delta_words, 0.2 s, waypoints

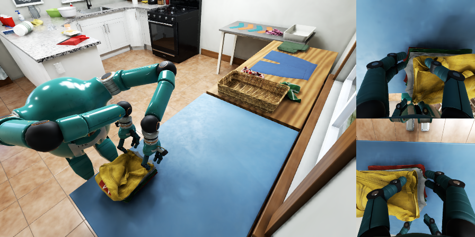R -267 701 571, -7 99 -11, 59 13 80, 37, tips 0 -28 145, 12 27 146, -12 27 146. L -139 705 477, -7 99 -10, -59 -12 -80, 38, tips 0 28 145, 12 -26 147, -12 -27 146. Base. Camera 1574, -2 66 75, 100 3 0

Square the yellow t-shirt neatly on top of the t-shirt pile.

R left 2 up 24 near 1 tipaway 1 cw 2 tipright 1t500500500i500500500m500500500 L up 8 tipaway 0 close 1t500500500i500500500m500499500 B500500500
